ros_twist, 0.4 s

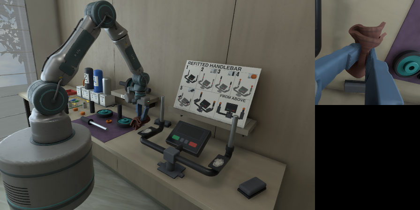R 448 -235 124, 0 1 -100, 39 92 1, 14. Base. Camera -540 -624 579, 91 26 -32, 29 -96 4

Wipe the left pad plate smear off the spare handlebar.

twist: {linear: {x: -0.188, y: -0.005, z: 0.079}, angular: {x: 0.00, y: 0.00, z: 0.00}}
gripper: {position: 0.000}
cmd_vel: {linear: {x: 0.000, y: 0.000}, angular: {z: 0.000}}
